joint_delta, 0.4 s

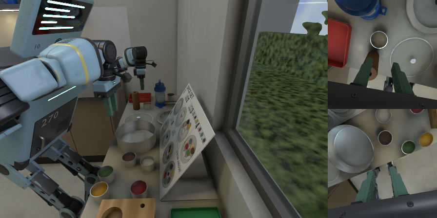R joints 144 27 -88 106 -66 96 -99, 429 -78 241, -1 0 -100, 0 -100 0, 30. L joints 98 74 -46 120 96 -112 60, 404 385 169, 0 0 -100, 25 -97 0, 39. Torso joints 364. Base. Camera 718 -586 522, -16 88 -46, 99 17 -2

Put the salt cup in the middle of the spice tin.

R414507439442396445415485 L499500500500500501500476 B500500500
